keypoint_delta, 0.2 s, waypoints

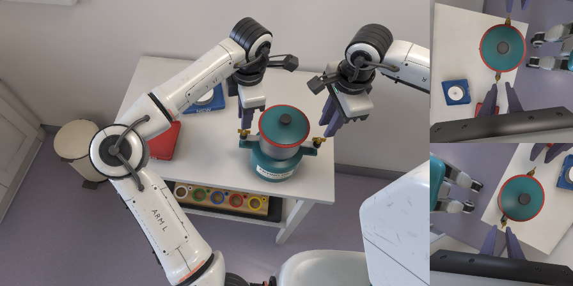R 250 641 400, 0 100 0, -18 0 98, 24. L 46 640 428, 0 100 1, 18 1 -98, 24. Base. Camera 890, -4 87 49, 100 5 0

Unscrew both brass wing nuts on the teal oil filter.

R502519506500500500500500500 L501520507 B500500500
